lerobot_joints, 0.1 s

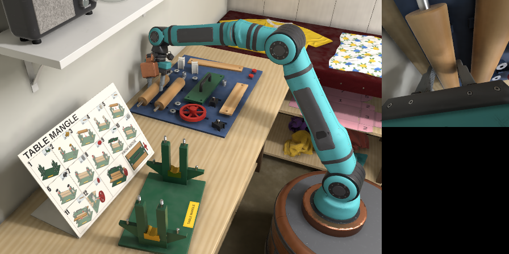R joints 13 29 77 19 78 -103, 916 -116 40, 2 33 -94, -100 8 0, 47. Base. Camera 299 1205 934, 25 -75 -61, -94 -33 1
{"j1.pos": 12.6, "j2.pos": 28.7, "j3.pos": 76.7, "j4.pos": 19.5, "j5.pos": 77.9, "j6.pos": -102.9, "grip.pos": 43, "forward.pos": 0.0, "left.pos": 0.0, "turn_left.pos": 0.0}

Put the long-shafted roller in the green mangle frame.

{"j1.pos": 12.5, "j2.pos": 28.2, "j3.pos": 75.2, "j4.pos": 19.4, "j5.pos": 79.7, "j6.pos": -102.1, "grip.pos": 32, "forward.pos": -0.1, "left.pos": -0.2, "turn_left.pos": 0.0}
